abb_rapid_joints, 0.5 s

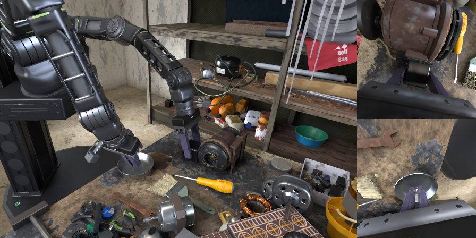R joints 49 29 1 126 34 24 38, 360 -333 31, 24 41 -88, -86 50 0, 10. L joints -35 93 12 39 -36 50 17, 563 -272 28, 20 -16 -97, -63 -78 0, 58. Torso joints 389. Camera 439 -936 496, 9 89 -45, 100 -9 2
T_ROB_R: MoveAbsJ [49.2,28.7,0.9,125.5,33.8,23.7,38.4], vmax, fine, tool0;
T_ROB_R: g_MoveTo 9.9;
T_ROB_L: MoveAbsJ [-34.6,92.8,11.8,39.4,-36.2,49.9,16.9], vmax, fine, tool0;
T_ROB_L: g_MoveTo 57.9;
Set_torso [388.7];

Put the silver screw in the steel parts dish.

T_ROB_R: MoveAbsJ [49.8,30.3,1.2,124.7,34.2,23.1,37.6], vmax, fine, tool0;
T_ROB_R: g_MoveTo 27.8;
T_ROB_L: MoveAbsJ [-34.6,93.0,12.1,38.7,-36.2,49.9,15.7], vmax, fine, tool0;
T_ROB_L: g_MoveTo 87.9;
